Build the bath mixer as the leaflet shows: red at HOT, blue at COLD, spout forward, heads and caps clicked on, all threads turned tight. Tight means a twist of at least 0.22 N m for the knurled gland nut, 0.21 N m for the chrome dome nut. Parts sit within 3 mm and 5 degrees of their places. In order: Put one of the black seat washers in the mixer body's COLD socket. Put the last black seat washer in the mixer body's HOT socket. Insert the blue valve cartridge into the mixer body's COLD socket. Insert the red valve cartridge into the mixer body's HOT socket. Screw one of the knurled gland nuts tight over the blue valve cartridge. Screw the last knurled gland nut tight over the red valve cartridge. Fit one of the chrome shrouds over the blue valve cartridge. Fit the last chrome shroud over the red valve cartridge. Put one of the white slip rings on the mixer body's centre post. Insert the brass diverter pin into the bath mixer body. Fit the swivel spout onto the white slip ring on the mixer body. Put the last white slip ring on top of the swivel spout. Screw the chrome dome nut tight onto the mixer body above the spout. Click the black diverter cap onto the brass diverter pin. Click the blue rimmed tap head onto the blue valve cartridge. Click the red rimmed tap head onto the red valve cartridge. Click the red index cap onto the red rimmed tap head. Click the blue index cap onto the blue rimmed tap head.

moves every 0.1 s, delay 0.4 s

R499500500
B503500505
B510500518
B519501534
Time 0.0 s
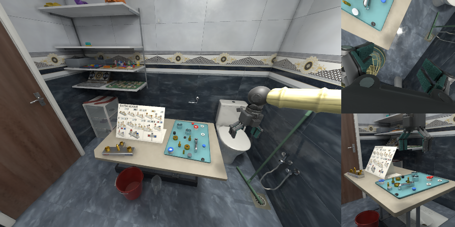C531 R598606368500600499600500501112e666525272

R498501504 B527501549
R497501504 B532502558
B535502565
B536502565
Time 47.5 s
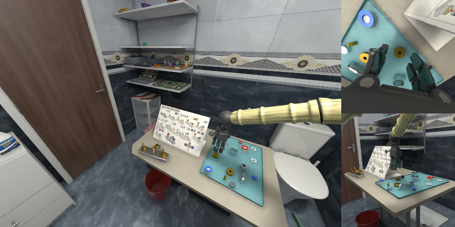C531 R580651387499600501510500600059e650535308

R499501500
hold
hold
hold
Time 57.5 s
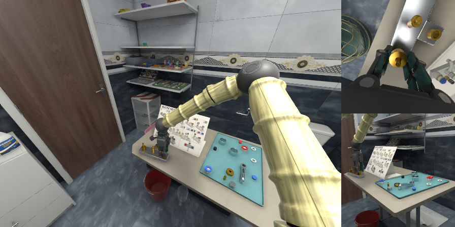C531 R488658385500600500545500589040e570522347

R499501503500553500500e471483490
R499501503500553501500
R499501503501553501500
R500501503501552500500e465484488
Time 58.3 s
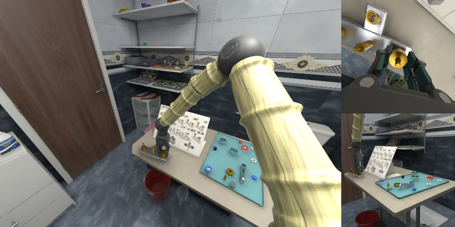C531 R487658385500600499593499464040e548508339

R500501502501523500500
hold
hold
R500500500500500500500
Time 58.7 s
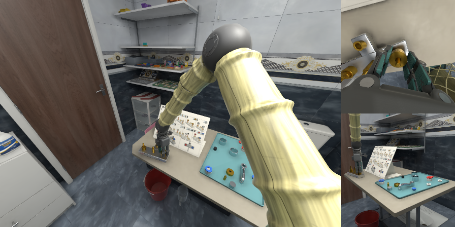C531 R488658385500600499541499409040e532502333

hold
hold
hold
R500500500500500500511
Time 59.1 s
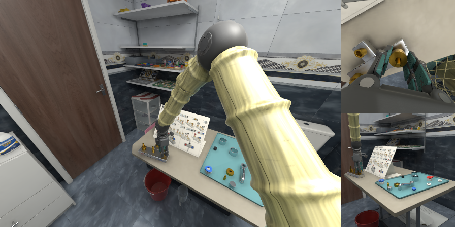C531 R487658385500600499535499406040e531502332

hold
hold
R500500500
R500500500500499500500
R500500501501487500500
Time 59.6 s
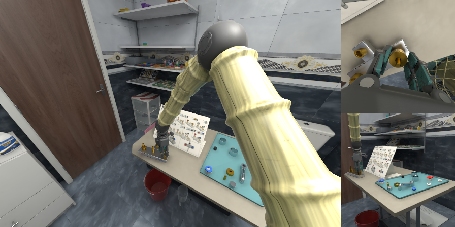C531 R488658384500600499535499406051e531502332

R500501501501471500500
R500501501500458500500e527509512
R500500500500451499500e534512514
R500500500500447500500
R499500499500446500500
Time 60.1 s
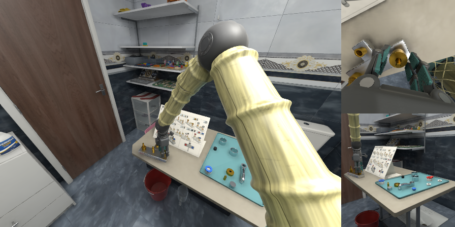C531 R488658385500600500542500409051e532502332

R499500500500446500500e534517513
R499500500500447500500
R500500500500447500500e533520512
R500500500500447500500
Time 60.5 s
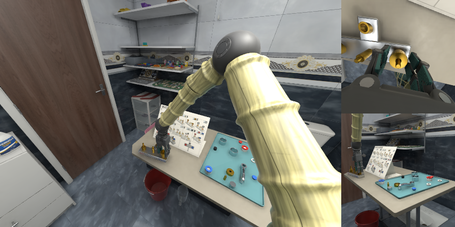C531 R488659385500600500591500458051e545506338

R500500499500446500500e529521510
R500500499501447500500e527520508
R500500500501447500500
R500500500500447500500e521521507
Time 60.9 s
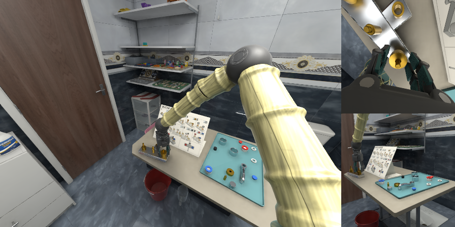C531 R487659385500600500593500537051e560514343

R499500500500447500500e521522507
R500501499500446500500
R500500500500447500500e516518505
R499500499501446499500e515519505
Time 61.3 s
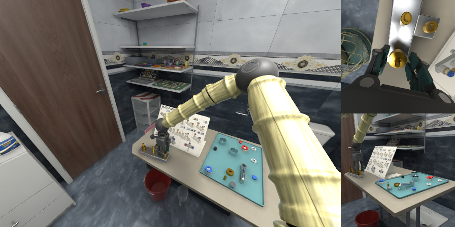C531 R487658385500600500528500596051e573525348

R500500500501447500500
R500500500500447500500e512516503
R500500500500448500500
R499500499500448500500e508515503
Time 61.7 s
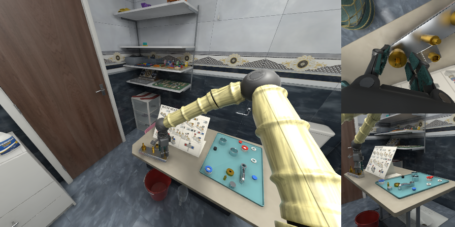C531 R487659385500600500458500591051e579532350

R500500499500449500500
R500500500500449500500e509514502
R500500500501452500500
R499500500501458500500e506509501
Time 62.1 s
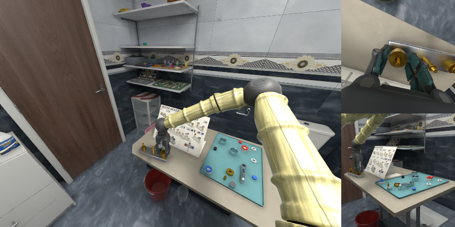C531 R487659385500600500406500533051e584539351

R500500500500472500500
R500500500500488500500
hold
hold
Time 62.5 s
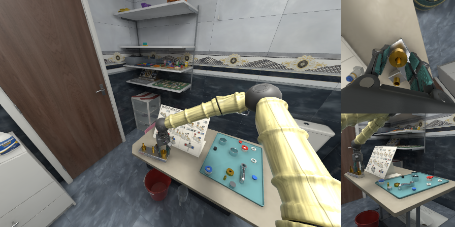C531 R487659385500600500408500460051e588544352

R499500499500501500460
R500500500500500500460
R500500500500500500460
R500499500500500500460
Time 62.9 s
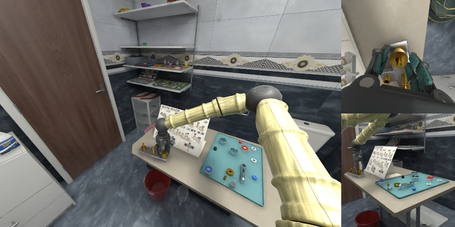C531 R487659385500600500422500437051e589546352

R500499500500504500500
R500499500500519500500e498498500
R500499500500534500500
R500500500499544500500e494491499
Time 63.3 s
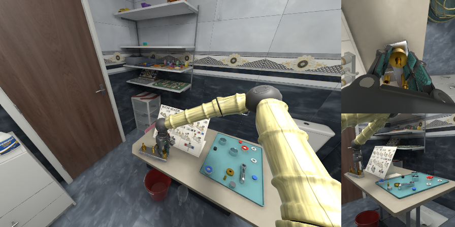C531 R487659385500600500422500438040e589546352

R500500500499549500500e493490499
R499500500500550500500
R499500500500551500500e491487498
R499500500500552501500
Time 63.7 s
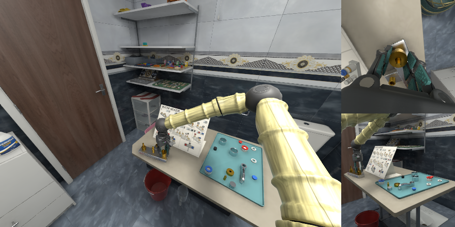C531 R487659385500600500408500460040e588544352

R499500500500554501500e490486497
R499500500500554500500
R499500500500553501500e488485496
R499500500500554501500
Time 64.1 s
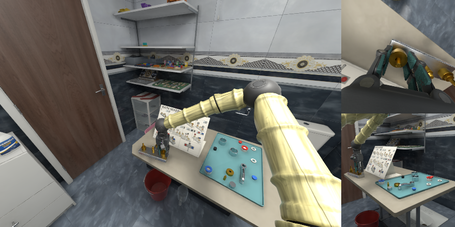C531 R488659385501600500406501534040e584539352

R498500501500554500500e484483496
R498500501500554500500
R498500501500553500500e481481494
R498500501500553500500
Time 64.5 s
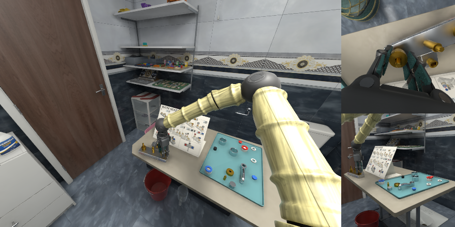C531 R488659385500600500459500591040e579532350

R498500501500554500500e477479492
R498500502500554500500
R499500502500554501500e474480491
R499500502501554500500e472480490
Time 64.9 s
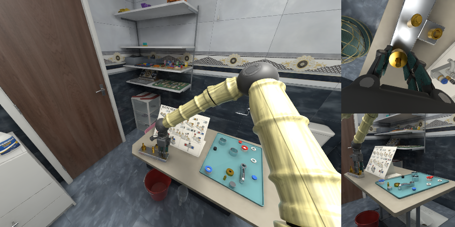C531 R488659385500600500538500593040e571524348

R499500502501554500500
R499500502501553500500
R499500502501554500500e464482486
R499500502501553500500
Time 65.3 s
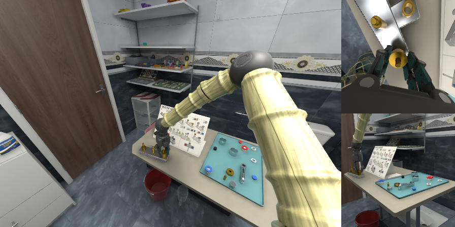C531 R488659385500600499593500536040e561515344

R499500502501553500500
R499500502501548500500e467489487
R499500502501540500500
R500500502501524500500
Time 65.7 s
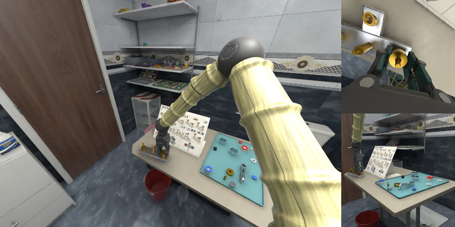C531 R488659385500600499586500448040e543506338

hold
hold
R500500500500500500500
hold
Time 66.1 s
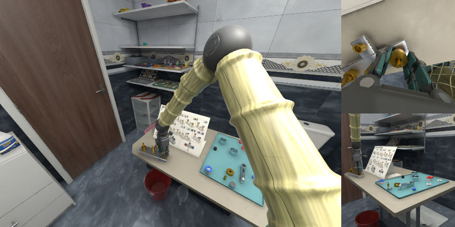C531 R487659385500600499541499409040e534503334

hold
hold
R500500500500499500511
hold
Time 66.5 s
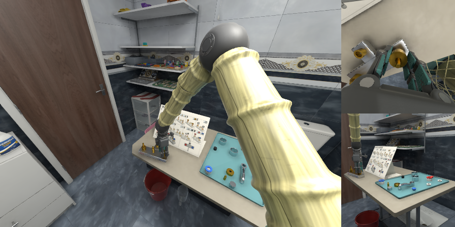C531 R488659384500600499533499406040e533502333

R500500500500500500500
hold
hold
R500500500501488500500
R499500501501471500500
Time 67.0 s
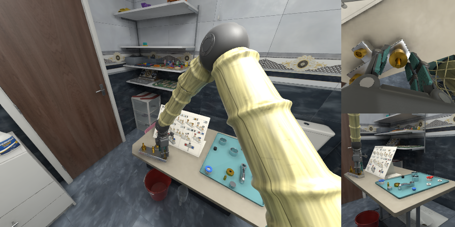C531 R488659384500600499534499406051e533502333

R500500501500458499500e527509512
R500500501500451499500
R500500501500447500500e536515514
R500500500500446500500
R500499500500447500500e536518513
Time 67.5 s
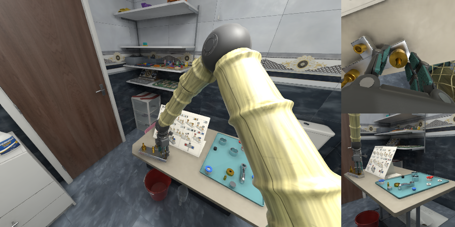C531 R487659385500600500552500415051e536503334

R500499499500447500500
R500500499500447500500e532521512
R500500500500447500500
R500500500501446500500e528522509
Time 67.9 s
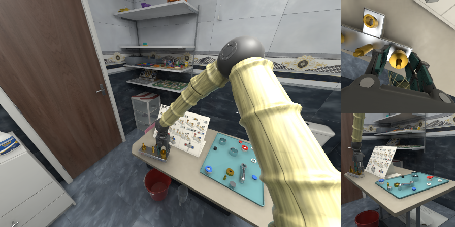C531 R487659385500600500599500486051e554511342

R500501500501446500500
R500500499500446500500e523522508
R499500500500447499500
R499500500500447500500e519520506
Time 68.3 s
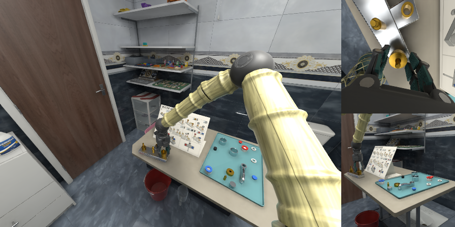C531 R487659385500600500585500553051e564518345

R500500500500446500500
R501500500500446500500e517519505
R500500499500446500500
R499501499500448500500e513518504
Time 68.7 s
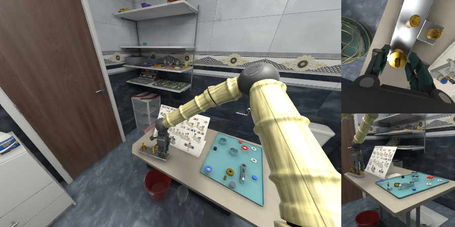C531 R487659385500600500520500598051e574526348

R499500500501448500500
R500500500501449500500e512514502
R500499500500449500500
R500501499500449500500e509514502
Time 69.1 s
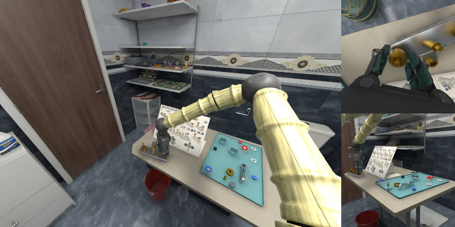C531 R487659385500600500443501582051e581535351

R500500500500449500500e509514502
R500500499500452500500
R499499500500457500500e505510502
R499500500501469500500
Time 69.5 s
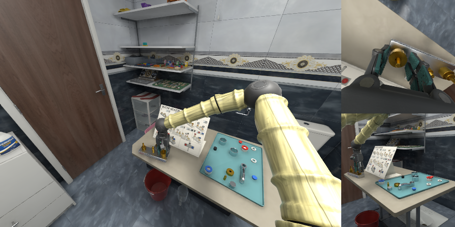C531 R487659385500600500402500518051e585541352

R500500500500485500500
R501500500500496500500
R500500500
hold
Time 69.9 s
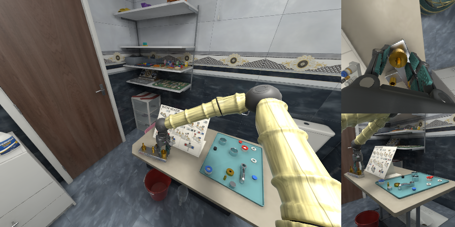C531 R487659385500600500417500444051e589547353

hold
R500500500500500500460
R500500500500500500460
R500500500500500500460
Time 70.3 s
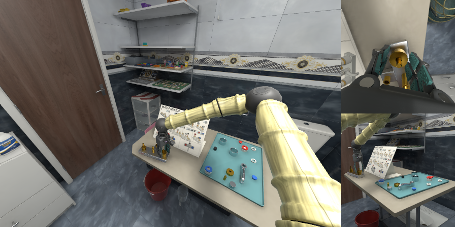C531 R487659385500600500422500438051e589547353

R500500500500500500490
R500500500500502500490
R500500500500515500490e498499500
R500500500500531500500
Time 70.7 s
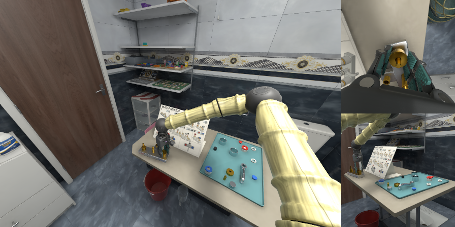C531 R487659385500600500422500438041e589547353

R500500500500543500500e494491499
R499500500500548500500
R499500500499550500500e493488498
R499500500499551500500e492489498
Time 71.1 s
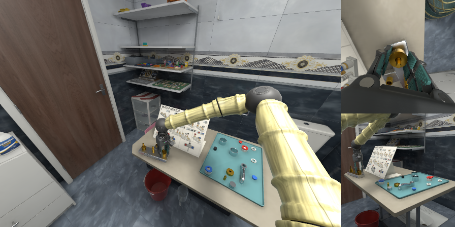C531 R487659385500600500413500451041e589546353

R499500500500551500500e492488498
R499500500500552500500
R499500500500552500500e489485497
R499500500500553500500
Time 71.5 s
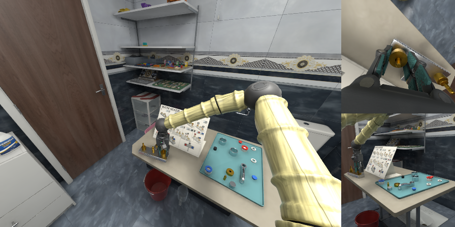C531 R488659385500600500402500521041e586541352

R498500500500554500500e486483496
R498500501500553500500
R498500501500553500500e483482496
R498500501500554500500
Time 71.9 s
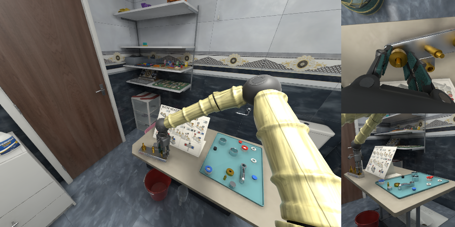C531 R488659385500600500445500584041e582535351

R498500501500554500500e480481494
R498500501500554500500
R498500502500553501500e477481493
R498500502500553501500
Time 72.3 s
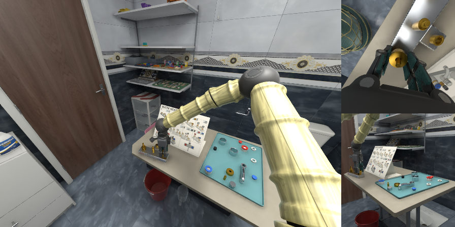C531 R488659385500600500523500597041e575528349

R498500502500554501500e473481491
R498500502500554501500
R499500502500554501500e469482489
R499500502500554501500e468483488
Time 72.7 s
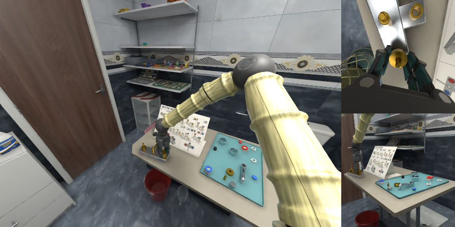C531 R488659385501600500586500551041e566519346

R499500502501554500500e466483487
R499500502501554500500
R499500502501549500500
R500500502501542500500
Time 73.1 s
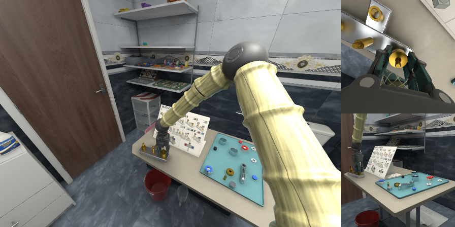C531 R488659385500600499596500473041e553511342

R500500502501529500500e479494492
R500500502501513499500
hold
hold
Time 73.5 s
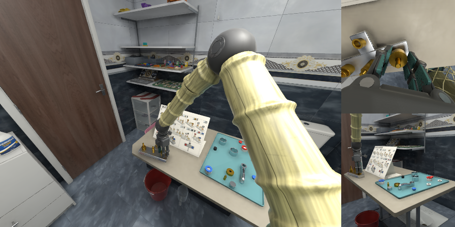C531 R488659385500600499544499410041e536504335

R500500500500500500500
hold
hold
hold
